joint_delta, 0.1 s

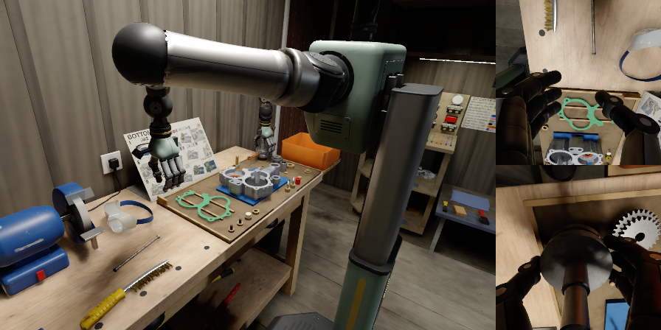R joints 84 36 -122 50 -59 18 -70, 623 -433 68, 0 0 -100, -100 0 0, 82, tips 0 -53 145, 23 39 147, 0 47 147, -23 40 146. L joints 112 66 -120 115 -77 4 -43, 451 370 232, -1 0 -100, 100 -1 -1, 42, tips 0 31 144, 23 -30 146, 0 -29 146, -23 -29 146. Torso joints 921. Base. Camera -198 833 632, 54 -74 -40, -80 -60 4

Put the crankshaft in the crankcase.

R501500500501499500500480t500535495i500484497m500483499r500484498 L500501500501500500500501t500501500i500500500m500500500r500500500 B500500500
